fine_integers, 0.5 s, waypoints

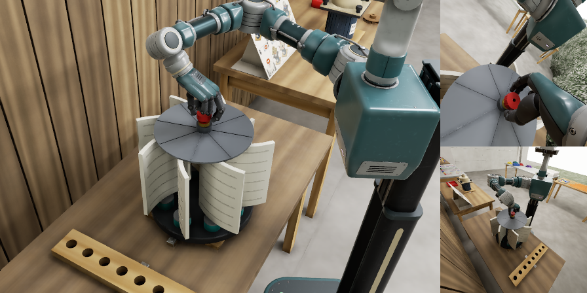R 442 -140 1069, 0 0 -100, -95 32 0, 44, tips 14 17 124, 24 76 125, 6 76 125, -10 41 66, -21 39 59. Base. Camera 416 863 1801, -2 -76 -64, -100 -1 4
44196,-14028,106925,18339,-25463,-26,4414,1440,1711,12445,2373,7635,12548,639,7614,12546,-972,4063,6578,-2149,3941,5945,0,0,0

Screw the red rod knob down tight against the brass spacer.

44214,-14039,106908,17824,-25808,13,3484,1540,2211,12445,2373,7135,12548,639,7114,12546,-974,4067,6593,-2072,3948,5967,-2,9,1
